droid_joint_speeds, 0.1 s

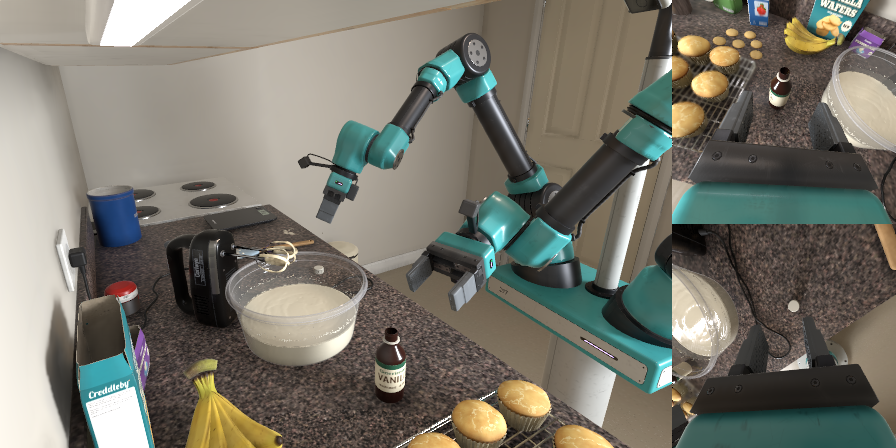R joints -7 23 111 -49 32 -109, 655 -271 153, 43 -4 -90, -44 -88 -17, 45. L joints -14 29 131 -136 60 -34, 632 133 150, 88 28 -38, 31 -95 0, 70. Camera 991 590 467, -36 -87 -35, -92 39 -2

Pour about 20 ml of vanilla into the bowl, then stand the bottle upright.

done
